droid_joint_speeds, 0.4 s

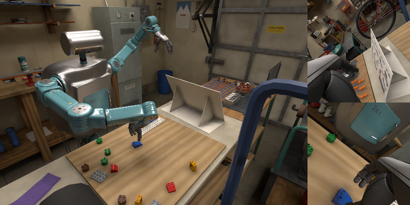R joints 91 17 -86 66 119 -99 -103, 470 -81 76, 0 0 -100, -90 44 0, 44, tips 15 18 124, 24 76 125, 6 76 126. L joints 40 108 12 99 109 -94 12, 347 478 407, 0 0 -100, -100 0 0, 96, tips 15 12 123, 21 -106 124, 4 -106 125. Torso joints 294. Base. Camera 909 -708 657, -42 79 -45, 88 47 1

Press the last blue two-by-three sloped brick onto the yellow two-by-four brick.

[-0.10, -0.04, -0.13, -0.11, -0.04, 0.12, -0.17, 0.61, 0.001, 0.012, 0.000, 0.000, -0.011, -0.001, 0.000, -0.013, 0.000, 0.00, 0.00, 0.00, 0.00, 0.00, 0.00, 0.00, 0.00, 0.000, 0.000, 0.000, 0.000, 0.000, 0.000, 0.000, 0.000, 0.000, 0.000, 0.000, 0.000, 0.000]
